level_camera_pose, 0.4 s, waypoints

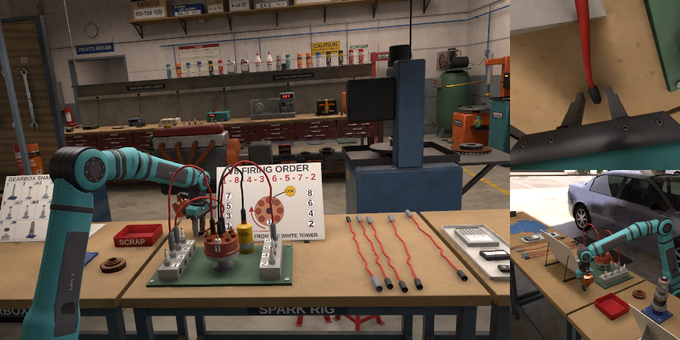R -272 584 1495, -7 100 3, -42 0 -91, 38. Base. Camera 598, -2 22 97, 100 7 0
R432646624493600503458500409038 B500500500

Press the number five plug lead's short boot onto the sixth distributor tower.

R432646624493600503458500409000
